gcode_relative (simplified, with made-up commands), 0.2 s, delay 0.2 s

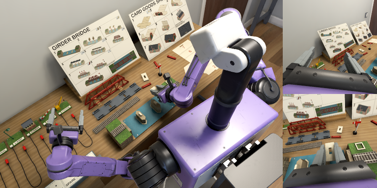R 428 -25 110, 82 12 -56, 14 -99 0, 29. L 428 383 283, 90 -43 -9, -43 -83 -36, 94. Base. Camera -116 315 964, 53 -25 -81, -54 -84 -9

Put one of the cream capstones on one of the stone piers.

T1 G91 G1 X-4.2 Y3.3 Z-3.3 A0.0 B0.0 C0.0 S17.1
